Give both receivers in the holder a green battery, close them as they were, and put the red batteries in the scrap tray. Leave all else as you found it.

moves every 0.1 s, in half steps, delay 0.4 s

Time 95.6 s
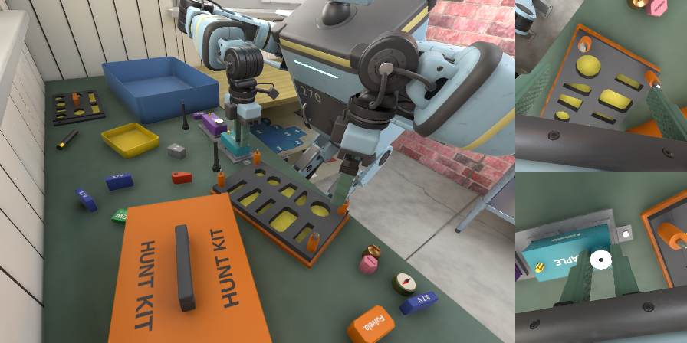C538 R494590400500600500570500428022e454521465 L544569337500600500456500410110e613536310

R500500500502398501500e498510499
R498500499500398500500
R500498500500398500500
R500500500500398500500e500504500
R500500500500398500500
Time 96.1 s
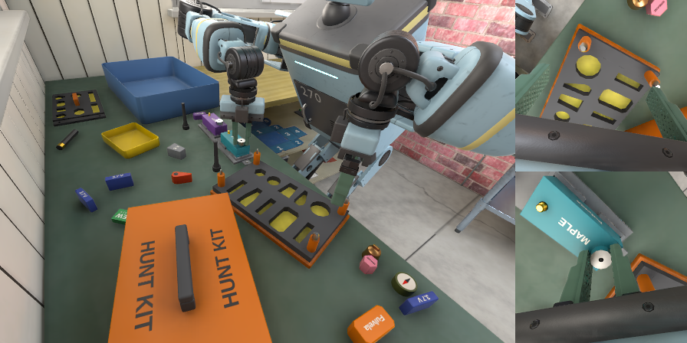C538 R494590400500600501598500518022e454525465 L544569337500600500456500410110e613536310

R500498500500398500500
R500498500500398500500
R500500500500398500500e501504498
R500500500500396500500 Le500502500
R500500500500396500500
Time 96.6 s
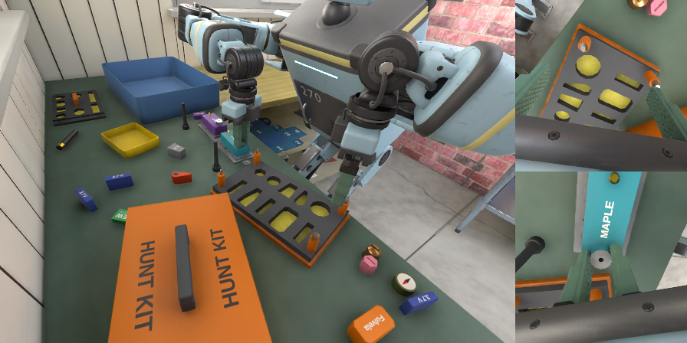C538 R494590400500600500540500591022e453528465 L544569337500600500456500410110e613535310

R500500500500398500500
R500498500500398500500e502504496
R500498500500398500500
R500500500500398500500
R500500500500398500500e502504496
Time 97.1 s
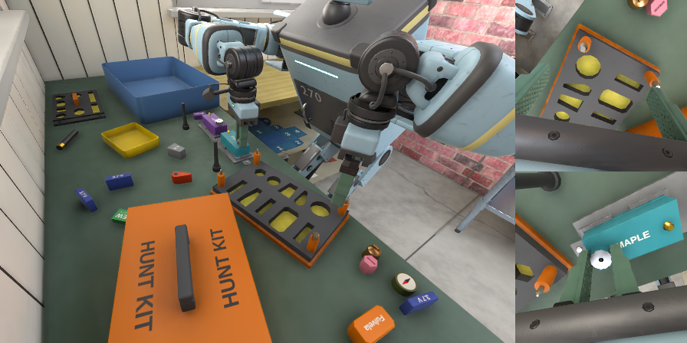C538 R494590400501600500446500584022e452530465 L544569337500600500456500410110e613536310

R500500500500398500500
R500498500500398500500
R500498500500420500500
R500500500500462500500
hold
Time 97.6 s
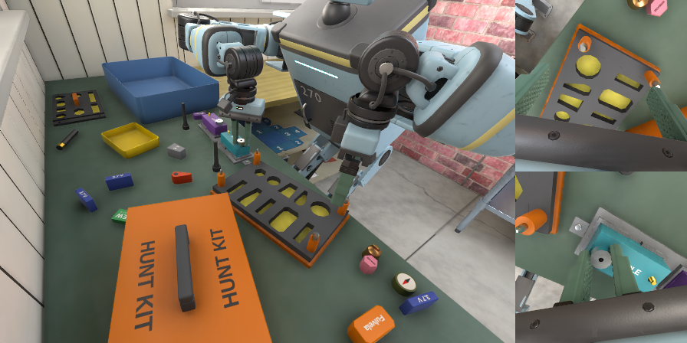C538 R494590400501600500400501503022e452532465 L544569337500600500456500410110e613536310

hold
R500498500500500500511
Re500494500
R500500500
hold
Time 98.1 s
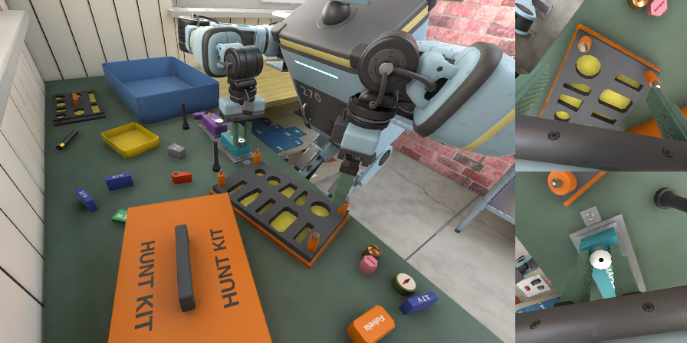C538 R494590400501600500409501459022e452533465 L544569337500600500456500410110e613536310

R500500500500508500500
R500500500500544500500
R500500500500582500500e500494500
R500500500500598500500
R500500500500600500500e503488497
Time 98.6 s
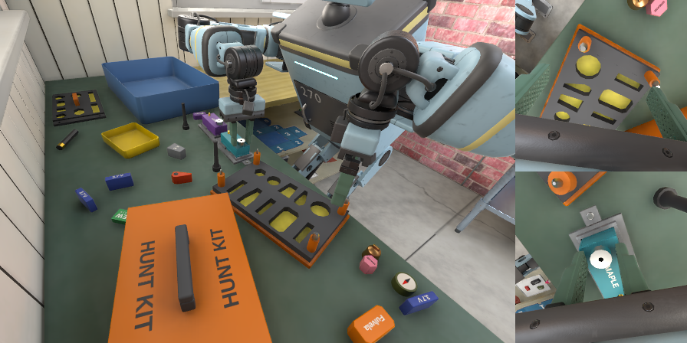C538 R494590400501600500409501459033e452533465 L544569337500600500456500410110e613536310

R500500500500602500500
R500500500500604500500
R500502500500602500500e500494500
R500500500500602500500
R502500501500602500500
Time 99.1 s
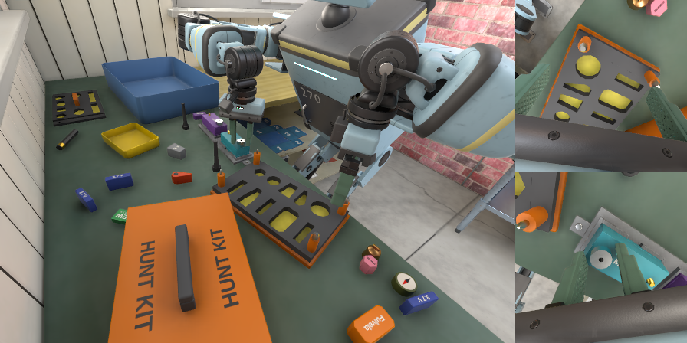C538 R494589400500600500407500537033e452530465 L544569337500600500456500410110e613536310

R500498500500602500500e503488499
R500500500500602500500
R498500499500602500500
R500502500500602500500e501486498
R500500500500602500500
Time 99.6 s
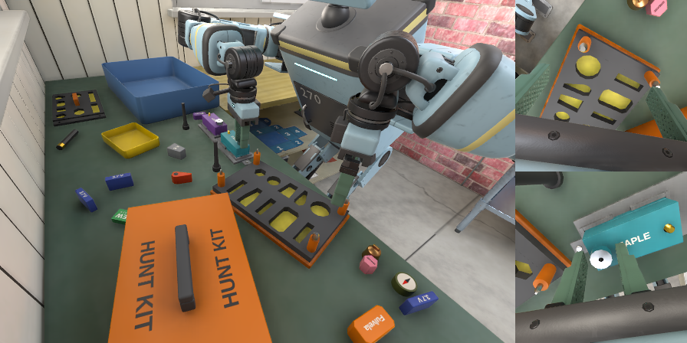C538 R494590400500600500479500598033e453529465 L544569337500600500456500410110e613536310

R500498500500602500500
R500500500500604500500e503490497
R500500500500604500500
R500500500500602500500
R500500500500602500500e503490499
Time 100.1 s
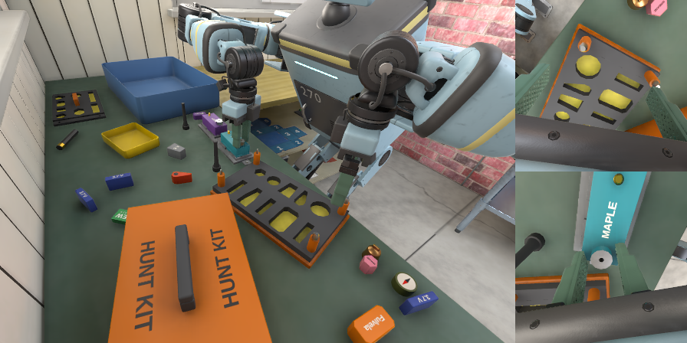C538 R494590400500600500569500572033e453526465 L544569337500600500456500410110e613536310

R500500500500602500500
R500500500500602500500e505482498
R500500500500602500500
R500498500500602500500
R500500500500602500500e501488503
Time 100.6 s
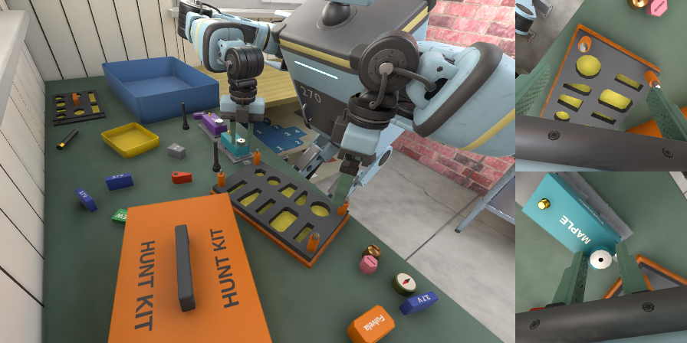C538 R494590400500600501599500483033e454523465 L544569337500600500456500410110e613536310

R499502502500602500500
R500500500500602500500e504482502
R500500500500602500500
R500500500499602502500
R502500501499602502500e508480497
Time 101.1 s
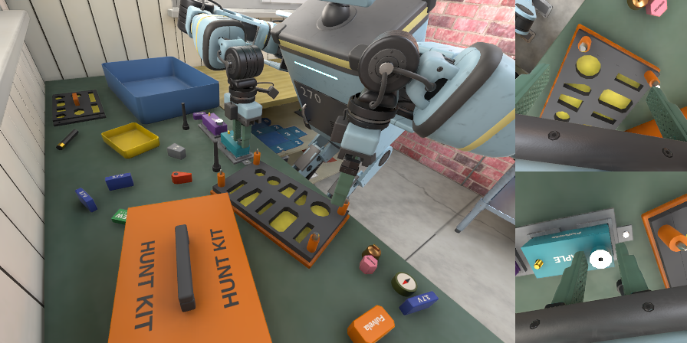C538 R494590400500600501541501409033e455519464 L544569337500600500456500410110e613536310

R500498500500596500500
R500500500500560500500
hold
hold
hold
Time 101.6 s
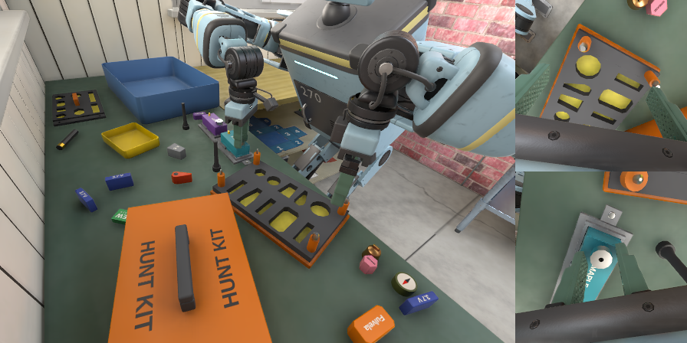C538 R494590400500600501448501415033e456515464 L544569337500600500456500410110e613536310

R500500500500500500485
hold
hold
hold
R500500500500476500500
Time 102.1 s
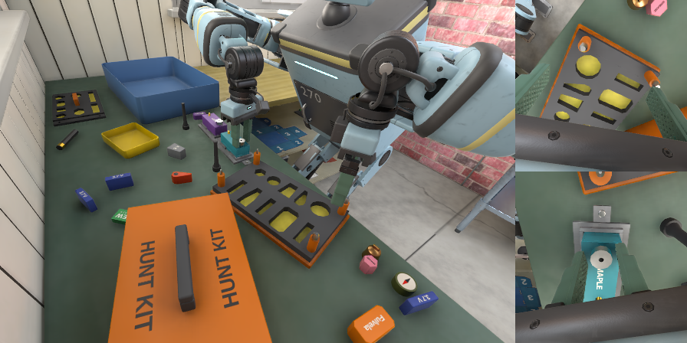C538 R494590400500600501434501425029e457514464 L544569337500600500456500410110e613536310

R500500500500434500496
R500500500500408500500e495512502
R500500500501400498500
R500500500501398498500
R500500500500398500500e497510501
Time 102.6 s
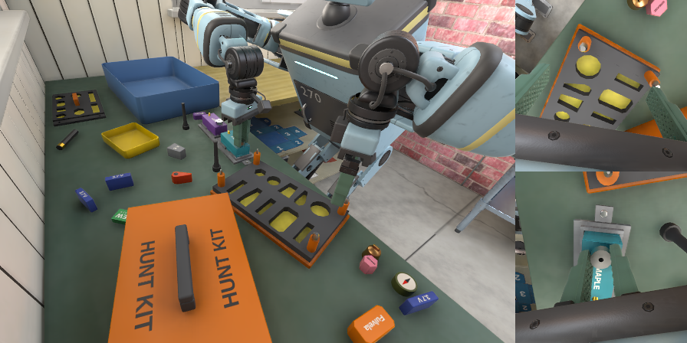C538 R494590400500600501453501412021e456516464 L544569337500600500456500410110e613536310

R500500500500398500500
R500500500500396500500
R500500500500398500500e495516502
R500500500502398501500
R500500500502398501500e498508499
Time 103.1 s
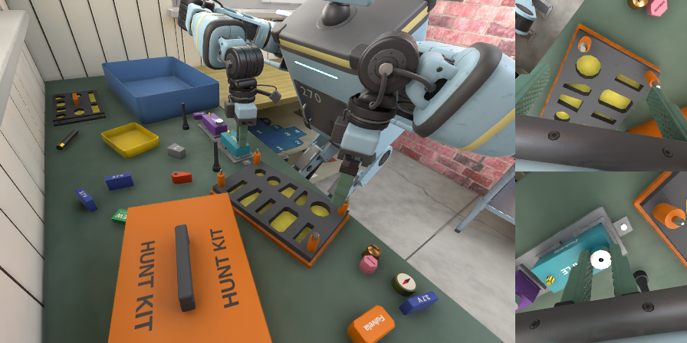C538 R494590400500600501546501411021e455520465 L544569337500600500456500410110e613536310

R500500500500398500500
R500500500501398498500
R500500500502398501500e498510499
R498500499500398500500
R500500500500396500500e497508503
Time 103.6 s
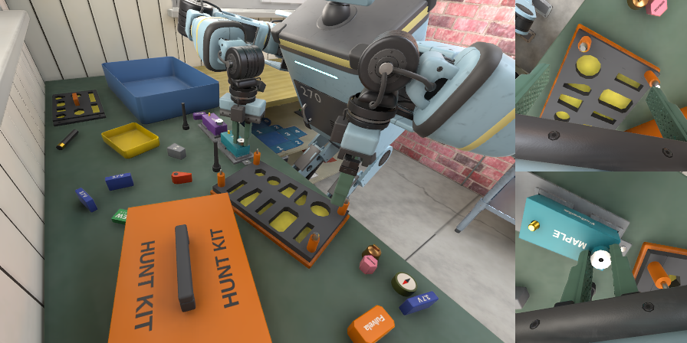C538 R494590400500600500599500489021e454524465 L544569337500600500456500410110e613536310

R500500500500396500500
R500500500502398501500
R500500500502398501500e498506499
R500500500500398500500
R500500500500398500500e501504498
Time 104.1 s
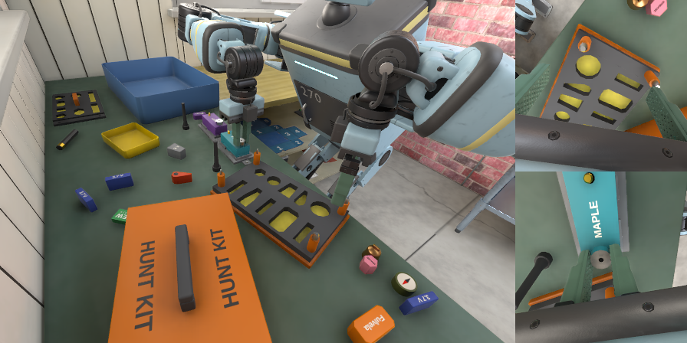C538 R494590400500600500565500576021e453527465 L544569337500600500456500410110e613536310

R500500500500398500500
R500500500500398500500
R500500500500398500500e501504498
R500500500500396500500
R500500500500396500500
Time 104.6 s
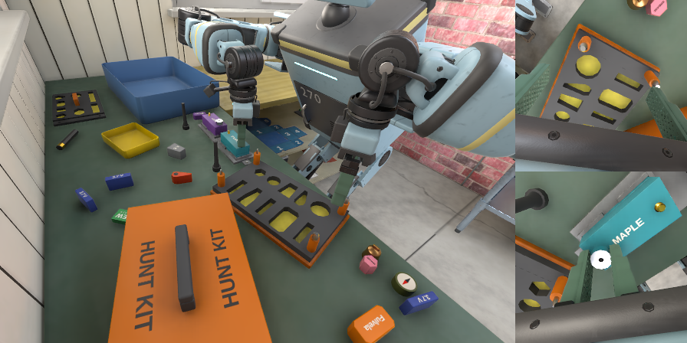C538 R494590400500600500473500596021e453529465 L544569337500600500456500410110e613536310

R500500500500398500500
R500500500500398500500e502502496
R500500500500398500500
R500500500500398500500
R500500500500420500500
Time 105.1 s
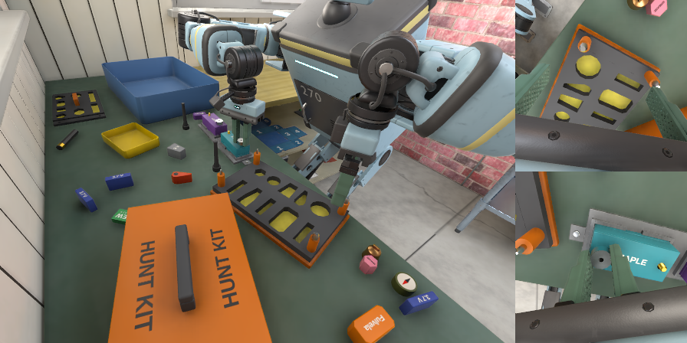C538 R494590400501600500405501532021e452532465 L544569337500600500456500410110e613536310

R500500500500462500500
hold
hold
R500500500500500500512
hold
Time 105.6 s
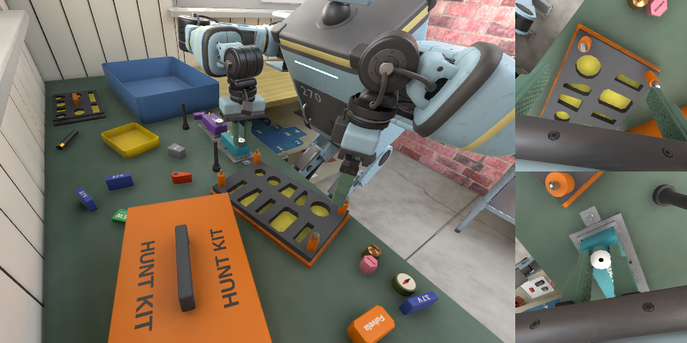C538 R494590400501600501409501458021e452533465 L544569337500600500456500410110e613536310

hold
hold
R500500500500508500500
R500500500500544500500e499492502
R500500500500582500500
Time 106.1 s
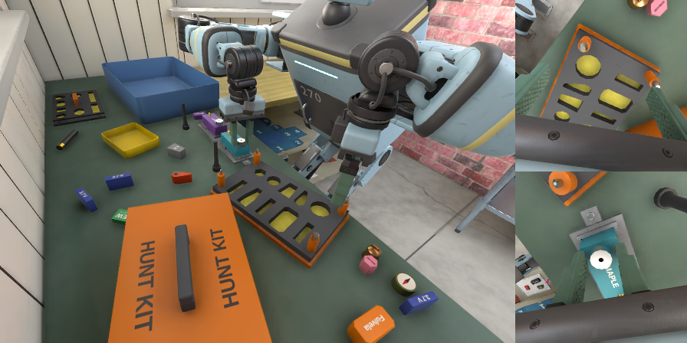C538 R494590400501600501409501458033e452533465 L544569337500600500456500410110e613536310

R500498500500598500500
R500498500500602500500e503486499
R500500500500602500500
R500500500499602502500
R500502500500602500500
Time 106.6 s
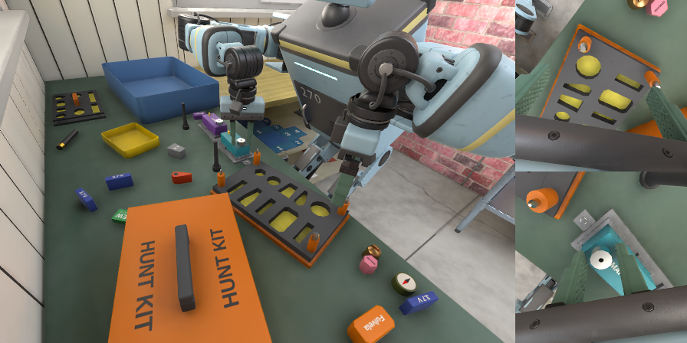C538 R494590400501600500400501509033e452532465 L544569337500600500456500410110e613536310

R500500500500602500500e503488497
R500500500500604500500
R500500500500604500500
R499502502500602500500e500496500
R500500500500602500500
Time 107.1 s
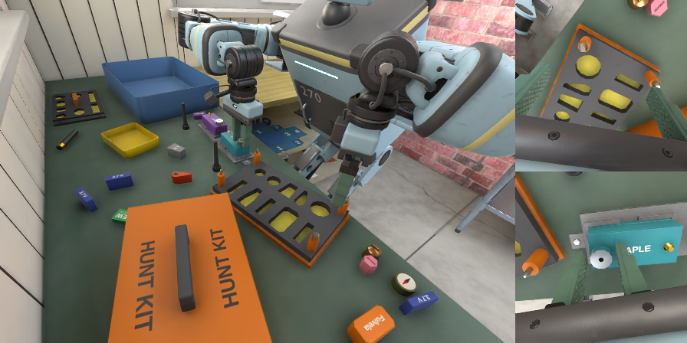C538 R494590400500600500451500587033e453529465 L544569337500600500456500410110e613535310

R500500500500602500500e503484497
R501498498500602500500
R500500500500602500500
R500500500500602500500
R500500500500602500500e502488501
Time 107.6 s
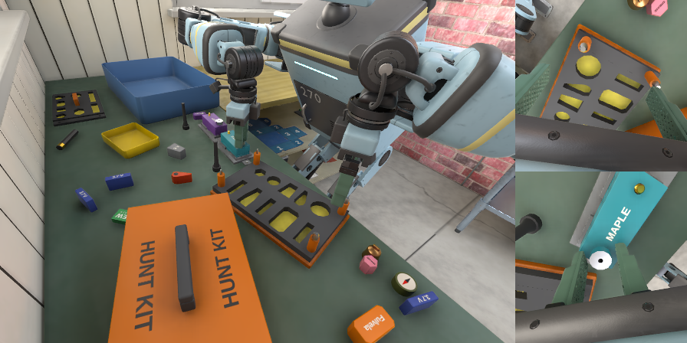C538 R494590400500600500546500589033e453527465 L544569337500600500456500410110e613536310

R500500500500602500500
R500500500500602500500e502488501
R499500502500602500500
R500498500500602500500e505482498
R500500500500602500500
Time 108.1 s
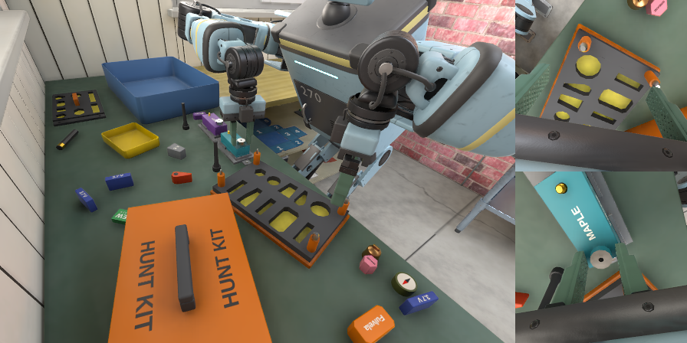C538 R494590400500600500599500512033e454524465 L544569337500600500456500410110e613536310

R500500500500602500500
R500500500500602500500
R500500500500604500500e506484496
R500500500500604500500
R500500500499602502500
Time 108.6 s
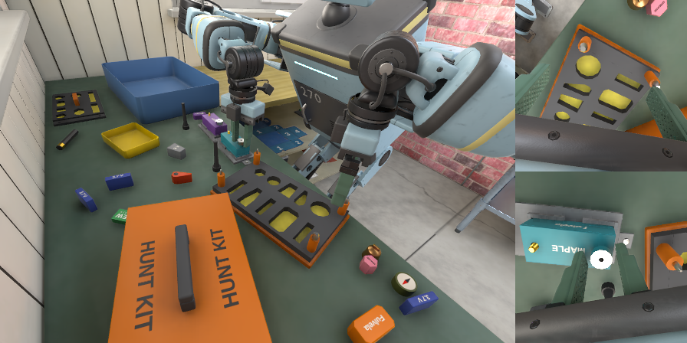C538 R494590400500600501566500425033e454521465 L544569337500600500456500410110e613536310

R500500500499602502500e504484500
R500500500500602500500
R500500500500594500500e507480499
R500500500500558500500
R500500500500520500500
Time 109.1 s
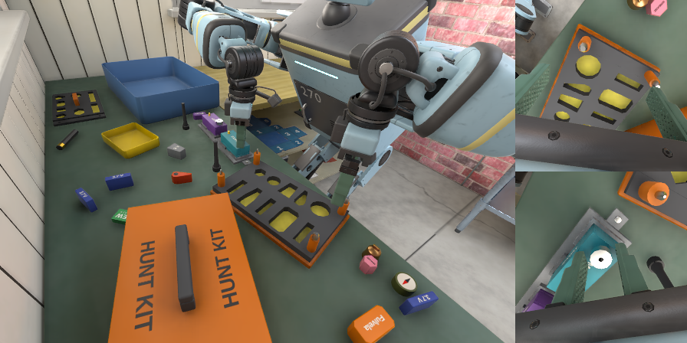C538 R494590400500600501474501403033e456517464 L544569337500600500456500410110e613536310

hold
hold
R500500500500500500485
hold
hold
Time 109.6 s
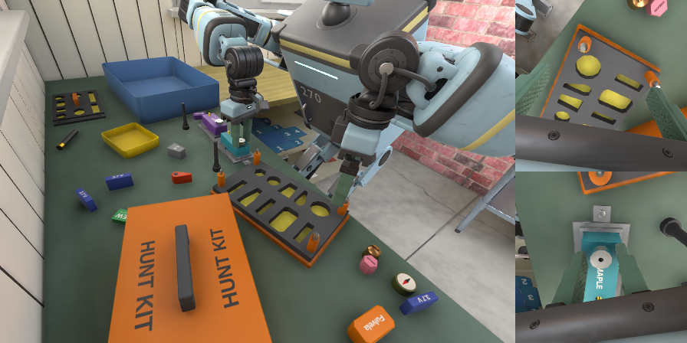C538 R494590400500600501434501425033e457514464 L544569337500600500456500410110e613536310

hold
R500500500500476500500
R500500500500434500494
R500500500500406500500e495512502
R500500500500400500500
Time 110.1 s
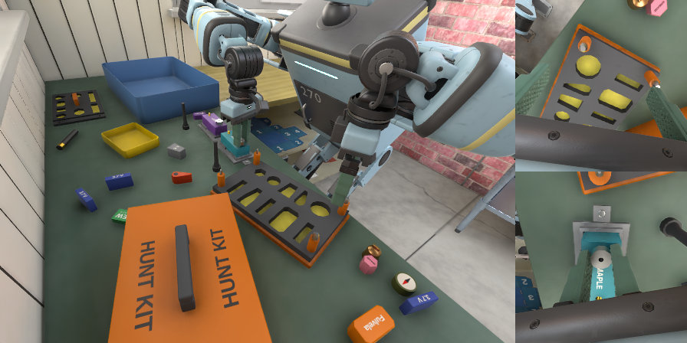C538 R494590400500600501434501425022e457514464 L544569337500600500456500410110e613536310

R500500500500398500500
R500500500500398500500
R500500500501398498500e498510499
R500500500501398498500
R500500500500398500500
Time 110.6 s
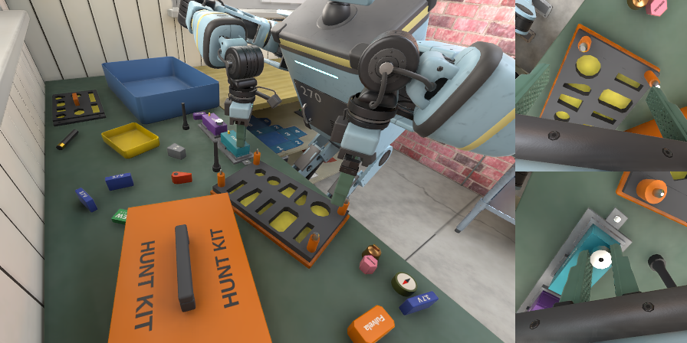C538 R494590400500600501509501400022e455519464 L544569337500600500456500410110e613536310

R500500500500398500500
R500500500500398500500e497510501
R500500500502398501500
R500500500502398501500
R500500500500398500500e497510501
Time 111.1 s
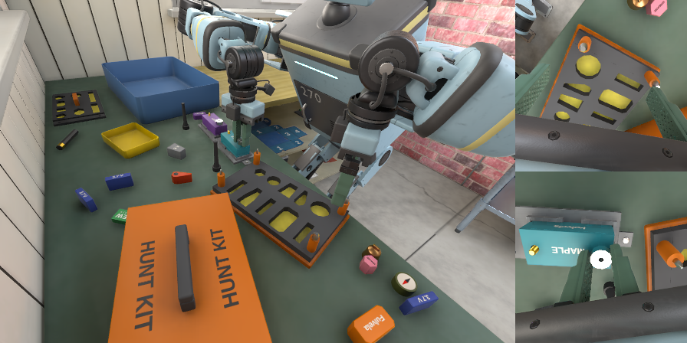C538 R494590400500600500588500452022e454523465 L544569337500600500456500410110e613536310

R498500499500398500500
R500500500500398500500
R500500500502398501500e498504499
R500500500502396501500
R500500500500396500500
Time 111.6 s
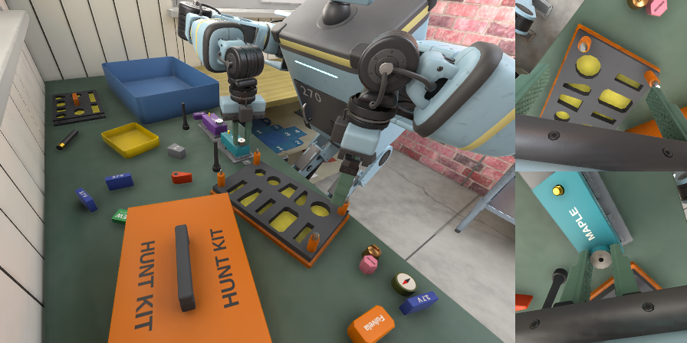C538 R494590400500600500589500545022e453526465 L544569337500600500456500410110e613535310

R500500500500398500500e497508503
R500500500500398500500
R500500500500398500500e501506498
R500500500500398500500
R500500500500398500500
